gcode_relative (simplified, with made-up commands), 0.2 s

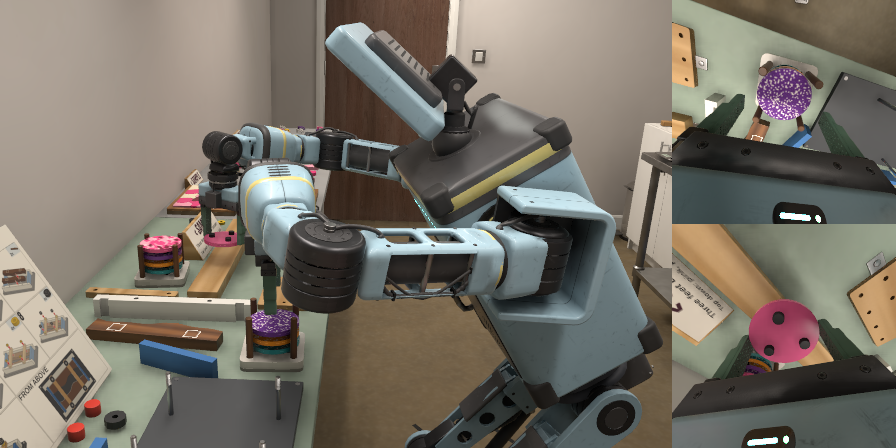R 567 -344 93, 2 2 -100, -81 59 -1, 91. L 453 56 125, -1 -1 -100, 7 100 -1, 104. Base. Camera 448 1102 604, -10 -94 -32, -100 10 2

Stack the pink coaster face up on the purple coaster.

T1 G91 G1 X-3.9 Y14.0 Z26.6 A3.8 B-4.8 C4.4 S81.1
T2 G91 G1 X0.2 Y-1.9 Z32.7 A-2.9 B3.7 C3.5 S104.1
